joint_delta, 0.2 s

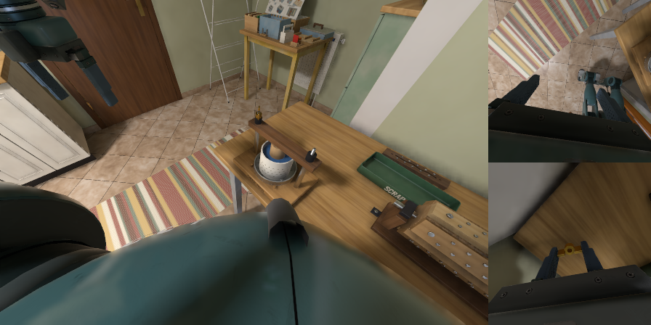R joints 77 82 -92 46 -81 78 -59, 335 -725 50, 0 0 -100, -39 92 0, 43. L joints -5 111 25 109 117 -100 27, 349 395 301, 0 0 -100, 0 -100 0, 110. Torso joints 357. Base. Camera 103 14 478, 61 12 -79, 19 -98 0

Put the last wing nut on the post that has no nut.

R571517542519429588511495 B500500500
